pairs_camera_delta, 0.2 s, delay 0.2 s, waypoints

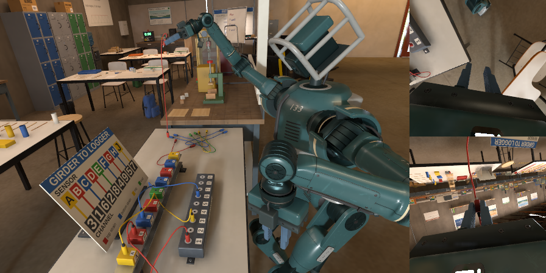R -174 -434 1144, -85 52 -7, 31 39 -87, 13. L 159 225 553, 12 87 48, 74 24 -63, 29. Base. Camera 672, -6 -90 -42

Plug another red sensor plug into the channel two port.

R: position x=+0 y=+0 z=+0 rotation rx=+0.2 ry=-0.3 rz=-0.7 grip=-12 | L: position x=+0 y=+0 z=+0 | base forward=+0 left=+0 turn_left=+0.0
